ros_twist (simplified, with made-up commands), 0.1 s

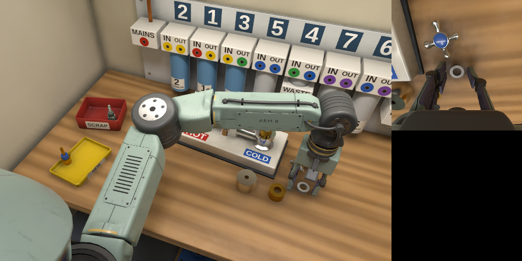R 678 -304 19, 0 0 -100, -13 -99 0, 46. Camera 154 -194 689, 65 23 -72, 34 -94 1

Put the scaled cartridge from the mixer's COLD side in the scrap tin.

twist: {linear: {x: 0.001, y: 0.000, z: 0.130}, angular: {x: 0.00, y: 0.00, z: 0.00}}
gripper: {position: 0.046}
